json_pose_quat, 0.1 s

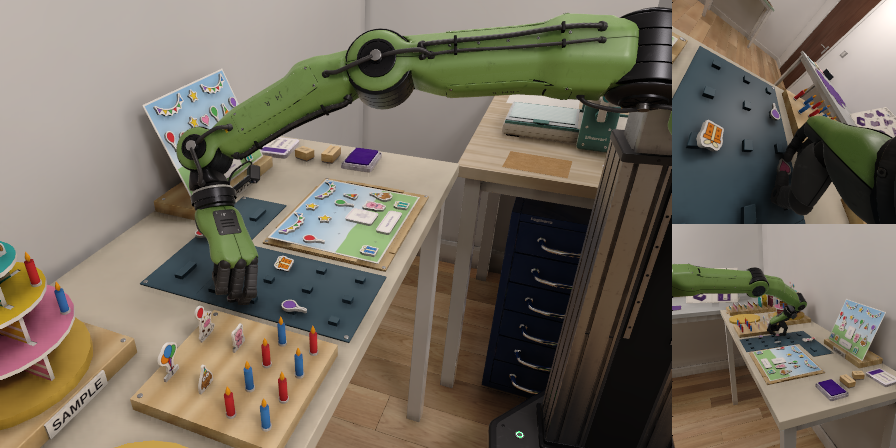R 249 -694 -1, 17 -11 -98, 70 71 4, 7, tips 18 30 107, 18 62 108, 6 44 68, -10 40 60. Base. Camera 863 -385 522, -84 -20 -51, -23 97 -1
{"arm": {"position": [0.249, -0.694, -0.001], "rotation": [0.097, 0.378, 0.920, -0.018], "gripper": 0.007, "thumb": [0.018, 0.030, 0.107], "index": [0.018, 0.062, 0.108], "middle": [0.006, 0.044, 0.068], "ring": [-0.010, 0.040, 0.060]}, "base": [0.000, 0.000, 0.000]}

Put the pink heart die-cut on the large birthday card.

{"arm": {"position": [0.249, -0.694, -0.002], "rotation": [0.098, 0.379, 0.920, -0.019], "gripper": 0.000, "thumb": [0.018, 0.033, 0.105], "index": [0.019, 0.057, 0.107], "middle": [0.006, 0.044, 0.065], "ring": [-0.010, 0.041, 0.058]}}
